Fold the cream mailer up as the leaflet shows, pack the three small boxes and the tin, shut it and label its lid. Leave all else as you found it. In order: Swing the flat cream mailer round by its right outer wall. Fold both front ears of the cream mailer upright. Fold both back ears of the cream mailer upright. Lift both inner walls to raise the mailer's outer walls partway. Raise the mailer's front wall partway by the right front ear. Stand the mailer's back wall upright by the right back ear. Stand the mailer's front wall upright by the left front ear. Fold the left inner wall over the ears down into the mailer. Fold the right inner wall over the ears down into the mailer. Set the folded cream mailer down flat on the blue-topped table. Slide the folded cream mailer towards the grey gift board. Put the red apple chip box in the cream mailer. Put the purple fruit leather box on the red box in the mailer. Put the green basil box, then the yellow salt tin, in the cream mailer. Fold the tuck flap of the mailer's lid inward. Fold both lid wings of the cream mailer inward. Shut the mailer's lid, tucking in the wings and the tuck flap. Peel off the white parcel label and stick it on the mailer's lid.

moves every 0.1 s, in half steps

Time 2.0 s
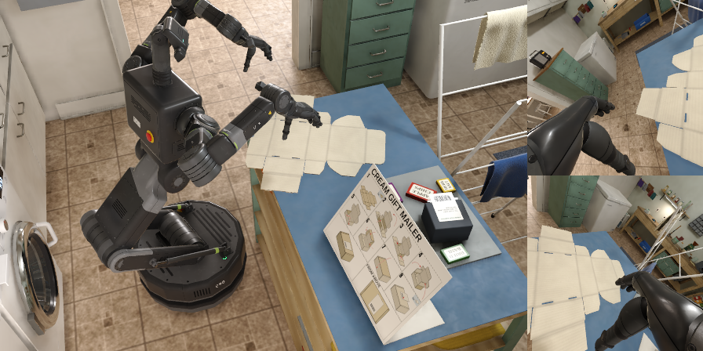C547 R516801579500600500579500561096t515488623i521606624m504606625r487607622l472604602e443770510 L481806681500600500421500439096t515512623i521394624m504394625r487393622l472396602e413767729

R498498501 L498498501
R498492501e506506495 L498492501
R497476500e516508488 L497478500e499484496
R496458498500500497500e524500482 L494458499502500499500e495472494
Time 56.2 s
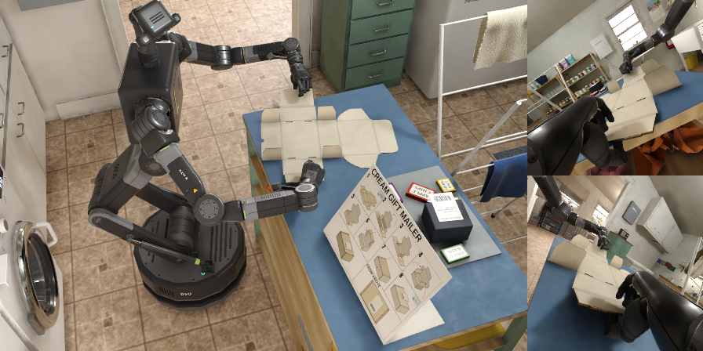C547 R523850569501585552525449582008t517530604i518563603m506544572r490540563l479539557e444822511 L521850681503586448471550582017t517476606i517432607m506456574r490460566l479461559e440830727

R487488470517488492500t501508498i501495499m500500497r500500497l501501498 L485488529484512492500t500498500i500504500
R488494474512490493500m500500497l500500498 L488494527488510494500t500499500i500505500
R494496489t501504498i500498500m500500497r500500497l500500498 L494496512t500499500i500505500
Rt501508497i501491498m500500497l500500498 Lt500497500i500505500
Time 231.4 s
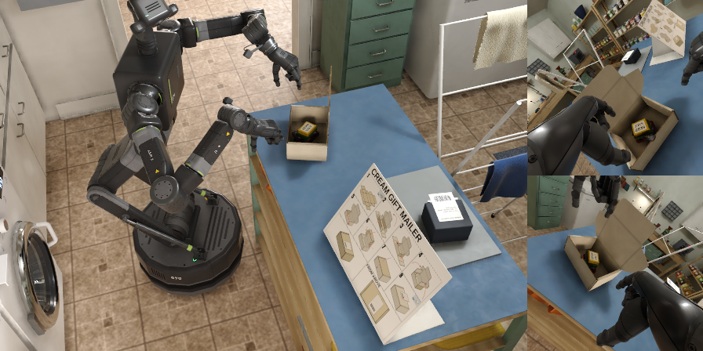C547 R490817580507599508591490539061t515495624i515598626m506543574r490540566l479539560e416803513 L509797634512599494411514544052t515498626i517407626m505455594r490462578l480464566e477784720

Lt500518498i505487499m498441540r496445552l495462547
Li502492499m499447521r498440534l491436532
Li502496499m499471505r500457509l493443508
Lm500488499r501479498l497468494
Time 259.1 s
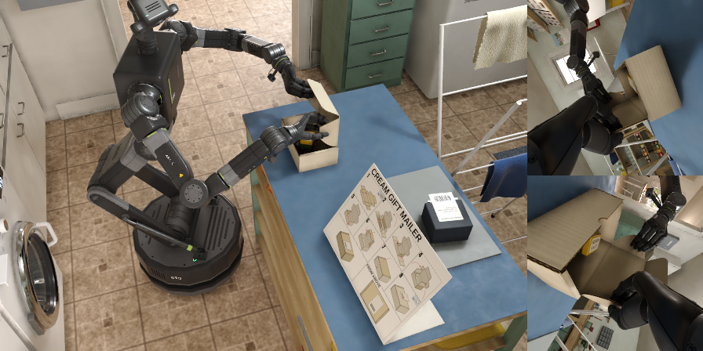C547 R540817590595531502497500600001t516542622i520557624m504559624r488559622l473558609e431826533 L531817646590531468534500594000t515462623i521448625m504446625r488445621l472448610e454819745

Rt501508497m500497499r500498499
Ri500495499 Li500509497
Lr500502499
Rl500499500 Ll500501500
Rt502509497 L497498500
R496498505500504500500i500495498m500496499 L495498496500496500500
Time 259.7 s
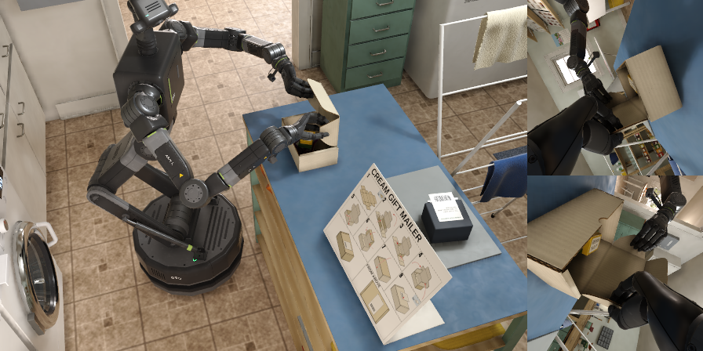C547 R540817590595531502497500600000t515542622i521556625m504558624r488559621l472556609e431826533 L531817646590531468534500594000t515463624i522449625m504447625r488446621l472449609e454819745

R496498511500508500500r500499500 L493498490500492500500
R494500515500510500500 L493498488500488500500
R494498515500512500500 L496498485499486498500
R491498515500512500500 L501498482497486500500
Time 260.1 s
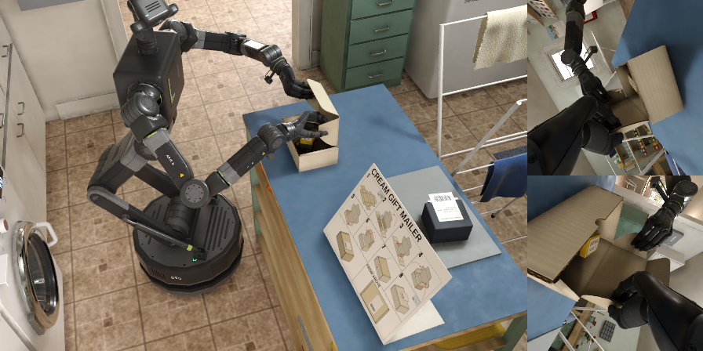C547 R539817593595531496504501600000t516542622i521556624m504557625r488558621l472556609e431828535 L530817644592531475527499596000t515463624i522450625m504448624r488447621l473449609e454823741

R491498515500512500500 L507496482498488501500
R489498511500510500500t501509497i500494498m501497499r500499500l500499500 L511496484500490500500
R487498510502508499500 L515498486500492500500
R486498511 L517498487
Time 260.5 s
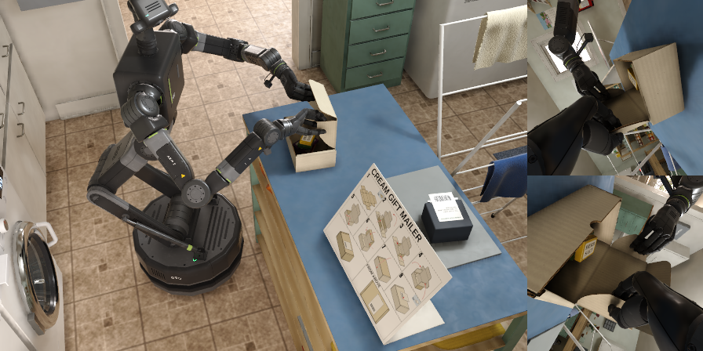C547 R537817594594531489512500599000t516543622i521557625m504556625r488557621l472555609e431831538 L532817641593531482519500598000t515463624i521450625m504448624r488447621l473449609e456827735

R486498508i499493497r500499500 L517496487t501487496m501502500r500500501l500502499
R486498508t501510496i499492497 L519498485
R488498507r500499500 L518498484
R488498507 L516498485i499507497m500502499r500502499
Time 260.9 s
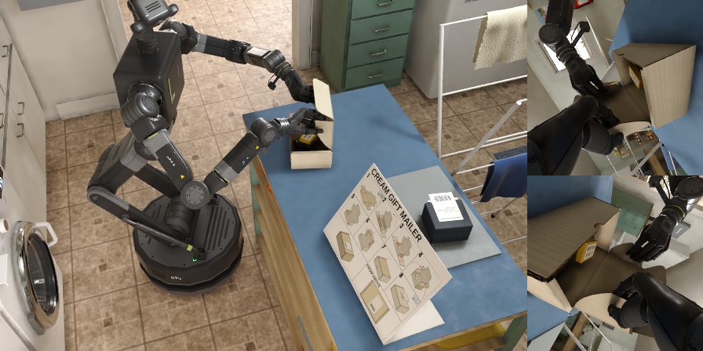C547 R536817595594531488513500599000t516542623i520557625m504556624r488556621l472555609e430832538 L536817639593531482519500598000t516463624i521450625m505448625r488447622l472450609e459826732

R489498506 L512498486l501501500
R489498506 L510498487
R490498503r500499500 L507498487m500501499
L507498490l501502499
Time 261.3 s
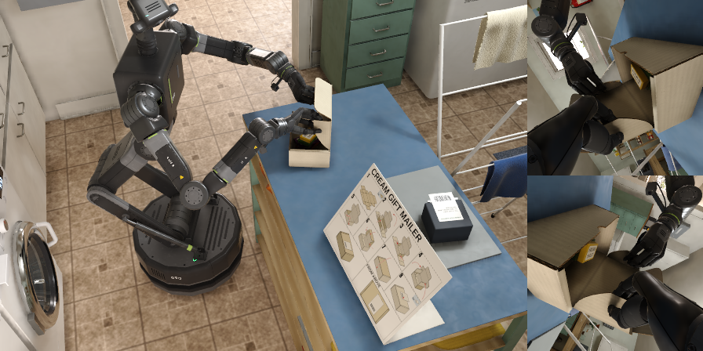C547 R534817595594531488513500599000t516542623i520557625m504556624r488556621l472555609e429833538 L539817636593531483518500598000t516463624i521449625m504449624r488449621l473449609e460826729

R494498505 L505498491
hold
hold
Rt501510496m500499499r500499500
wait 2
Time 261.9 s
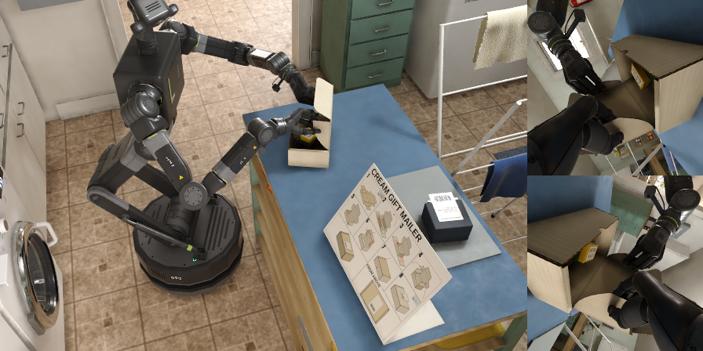C547 R533817595594531488513500599000t516542623i520557625m504556624r488555621l472555609e429833537 L540817635593531483518500598000t516463624i521449625m504449624r488449621l473450609e461826728

R491502505500494500500 L490502497499500498500
R484508505500490500500 L484508499
R476516505r500499499 L477514500
R475520507499494496500m500500501 L473518501499502496500t500487495i499509496m500500501l501501499
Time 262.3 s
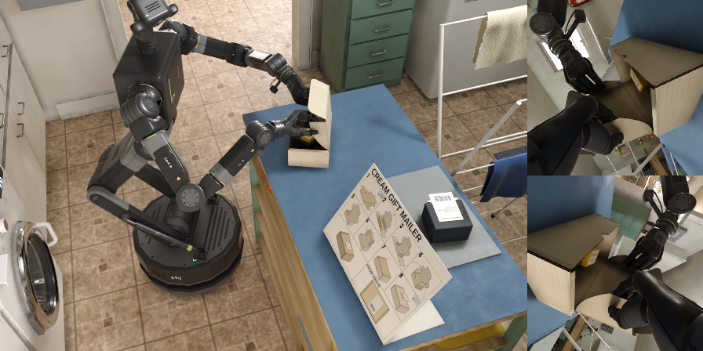C547 R530819595595530491509500600000t515541623i520557625m504555624r488554621l472555609e427833535 L537819635594530483518500598000t515463624i521449625m504449624r488449621l473450609e459828728

R473524508500496493500 L473522501498502491500
R475528507499498488500t503511496m500498499 L473524501499500488500m500501499l501500500
R478530507499498486500 L474526499497500487500
R480530507499498486500 L477528500497502487500t502487496l499498501
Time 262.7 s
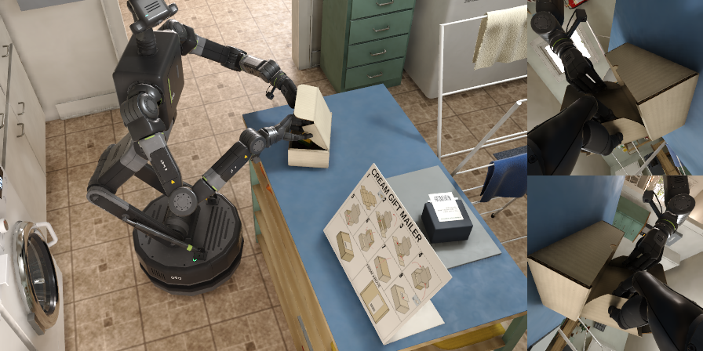C547 R526824596597521492508500600000t514541623i520557625m504554623r488553620l472555609e420837535 L533823636596521483517500598000t514463623i522449625m504449623r488449621l474450609e454834730

R485528507499498488500 L482526499497502487500
R488526504499500488500m500500501 L484524499497502487500
R488524497499500488500 L487520503499502488500
R487520490498498491500 L488518507500500490500
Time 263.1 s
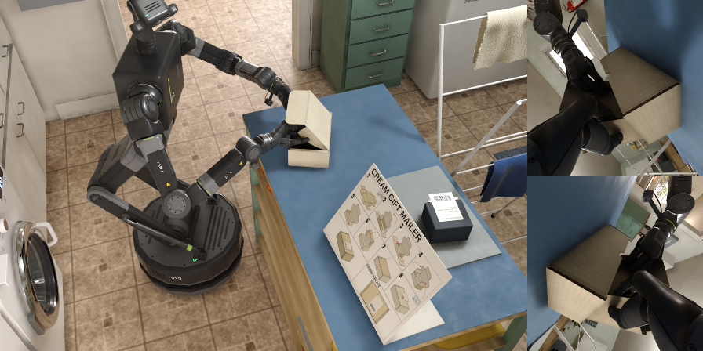C547 R523828596599512491509500600000t515542623i520557625m504554624r488553620l472555609e413841535 L530827637598512482518500598000t514463624i522449625m504450623r488449621l473449609e448839731

R488514484498498494500 L493510510
R492508483t503511496m500499499l500499500 L495506509t502490497i499507497
R496504488 L498502507500502500500t501497499i499502499
Lt500501500i500499500m500500499r500499500
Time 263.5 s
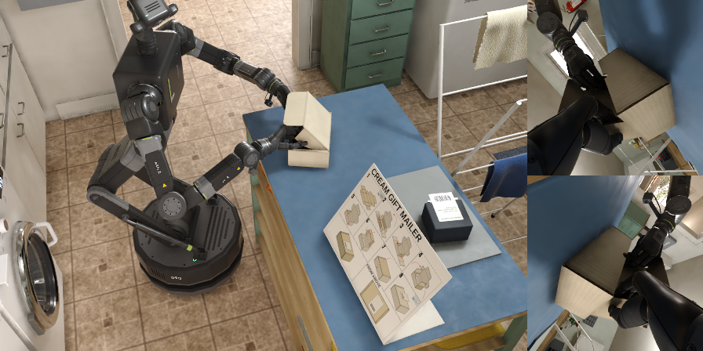C547 R522830593599510492508500600000t515543622i520557625m504555624r488554621l472554609e410839532 L530828638598510482518500598000t514464624i521449625m504449623r488449621l473449609e445840733

L498500501t500501500i500498500m500499500r500498500l500498500
Lt501502500i501497500m500498500r500497500l500497500
Li500496500m500497500r500497500l500496500
Lt501505500i500492501m500492501r500492500l500494500
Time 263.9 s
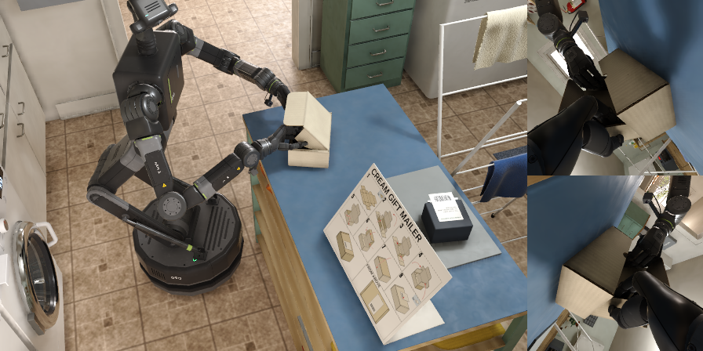C547 R522830593599510492508500600000t515542622i520557625m504555624r488554621l472554609e410839531 L530828638598511482518500598006t514467624i522446625m504447623r488445621l473445609e445839733

Lt501507500i500490501m500490502r500490501l500489500
Lt501507500i500492500m500491502
Lt501502500i499495500l500493500
Lt500498500r500498500l499496500
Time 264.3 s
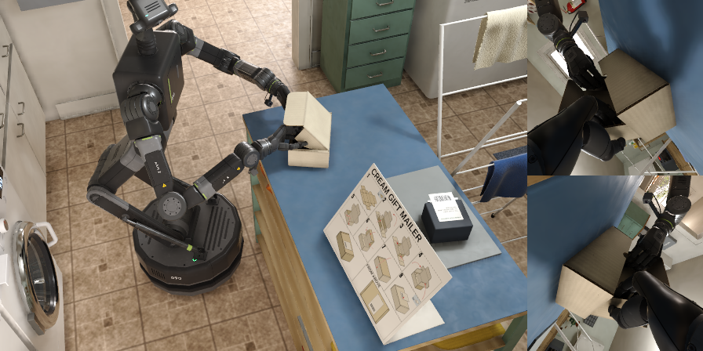C547 R522830593599510492508500600000t515542622i520557625m504555624r488554621l472554609e410839531 L530828638598511482519500598021t515472624i521436626m504436625r488436621l473434609e445839733

Lm500499500
L498498501
L491498502
L484498502
L469500506
